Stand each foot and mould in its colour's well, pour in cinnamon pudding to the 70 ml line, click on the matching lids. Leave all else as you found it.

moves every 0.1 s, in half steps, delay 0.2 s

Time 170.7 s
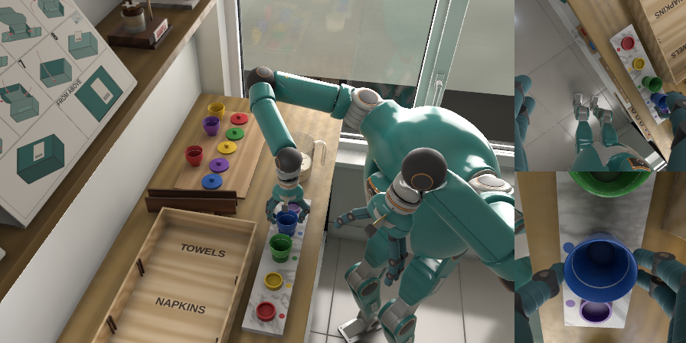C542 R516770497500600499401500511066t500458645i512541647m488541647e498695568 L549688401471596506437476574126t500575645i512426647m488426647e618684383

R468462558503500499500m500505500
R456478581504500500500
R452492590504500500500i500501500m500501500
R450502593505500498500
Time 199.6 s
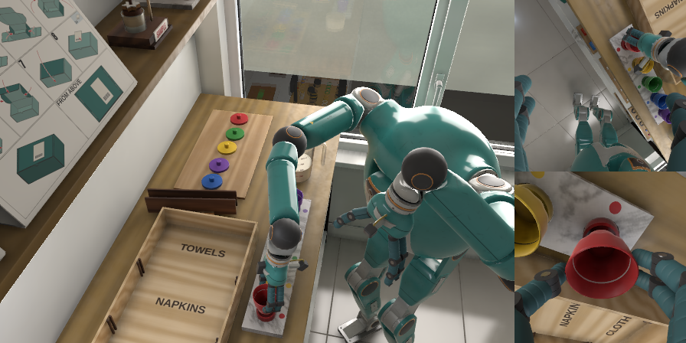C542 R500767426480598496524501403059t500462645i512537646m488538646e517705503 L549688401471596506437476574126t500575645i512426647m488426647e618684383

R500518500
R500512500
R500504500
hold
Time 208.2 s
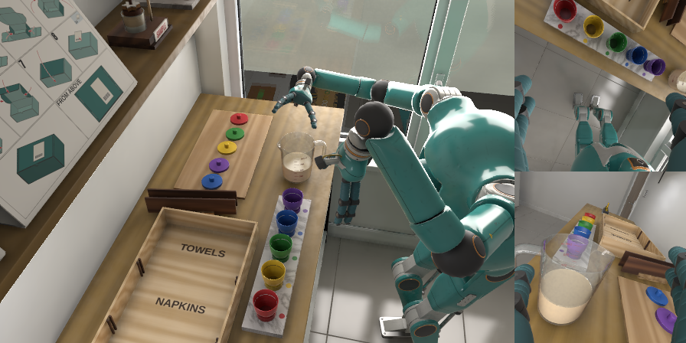C542 R527748594482510402407466514126t500425645i512574647m488574647e609752636 L539688443477596519481476595126t500575645i512426647m488426647e591684394

R499550506503482468500
R498546504502484470500
R499536502501488476500
R500524500501492485500
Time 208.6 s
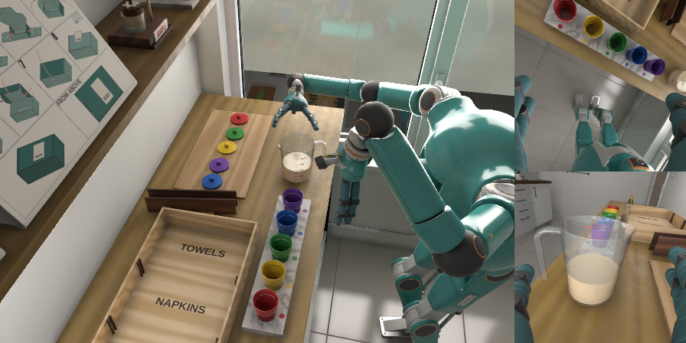C542 R527759596499513401401490500126t500425645i512574647m488574647e598750631 L538689443478596519481476595126t500575645i512426647m488426647e591684394

R500510500501496494500
R500502500
hold
hold
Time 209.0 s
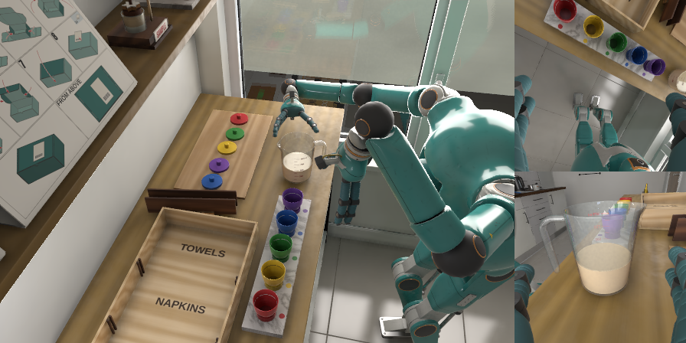C542 R527764596505513401400500495126t500425645i512574647m488574647e594750628 L539688443477596519481476595126t500575645i512426647m488426647e591684394

hold
hold
R499500502
R497500501
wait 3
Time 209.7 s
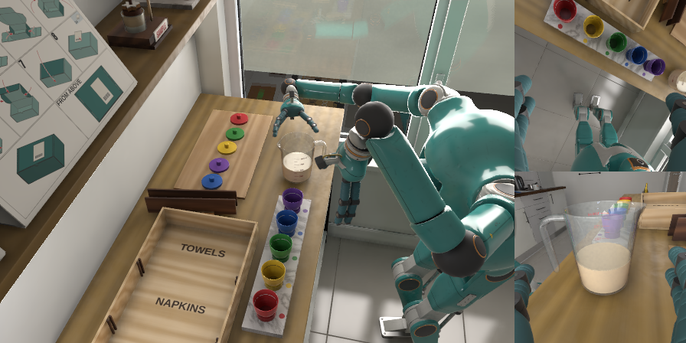C542 R527764596505514401400500495126t500425645i512574647m488574647e594750628 L538689443478596519481476595126t500575645i512426647m488426647e591684394

R500510482
R497522462
R495528453500498500500
R497526449
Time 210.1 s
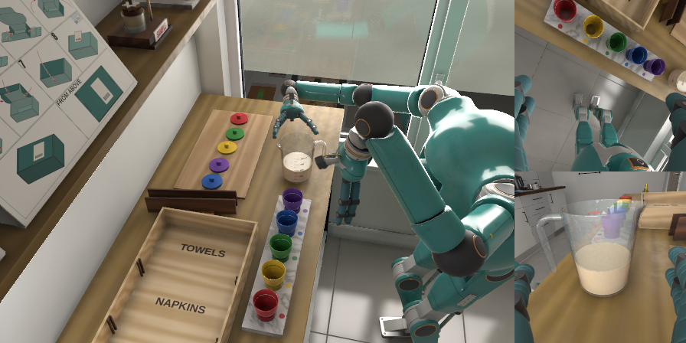C542 R526766592505514401400500495126t500425645i512574647m488574647e595752628 L539689443478596519481476595126t500575645i512426647m488426647e591684394

R500524444
R501520442500498500500
R501514442
R502512445e510514498
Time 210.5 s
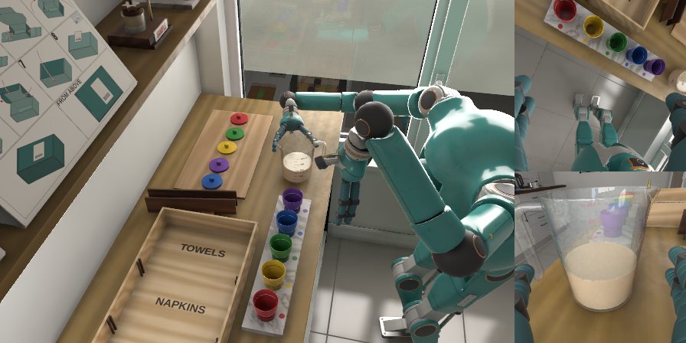C542 R526771580507513401400500493126t500425645i512574647m488574647e596758625 L539689443478596519481476595126t500575645i512426647m488426647e591684394

R501508454e509510500
R503506468e508508497
R502502483e505506498
R501502494e503502499
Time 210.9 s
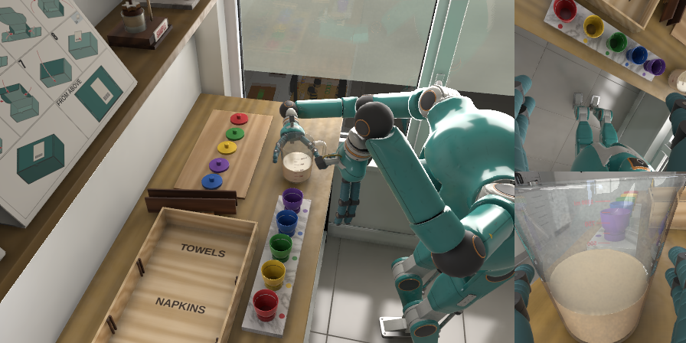C542 R527773569507514401400500493126t500425645i512574647m488574647e597761624 L539688443477596519481476595126t500575645i512426647m488426647e591684394

Re502500501
hold
Rt500504500i500496500m500496500
Rt500512500i500488500m500488500
